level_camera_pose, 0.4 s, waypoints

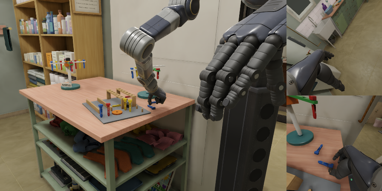R 61 373 1121, -22 89 40, 88 0 48, 17, tips 15 24 124, 15 70 126, 6 43 74, -10 40 66, -22 39 59. L 135 86 266, 0 100 0, 96 0 27, 96, tips 15 12 123, 21 -106 124, 4 -106 125, -13 -107 122, -28 -104 102. Base. Camera 1215, 0 28 96, 100 0 0
R515593530478589540588500548017t500500500i500500500m500500500r500500500l500500500 L534522317500600500596500527096t500500500i500500500m500500500r500500500l500500500 B500500500

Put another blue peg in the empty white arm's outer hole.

R515599530478589540588500548017i500499500
